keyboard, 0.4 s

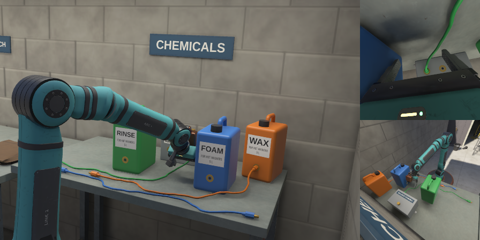R 58 469 1362, 24 77 60, -93 0 37, 107. Camera 520, 1 20 98, 100 -6 0

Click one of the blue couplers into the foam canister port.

> d18 s7 z3
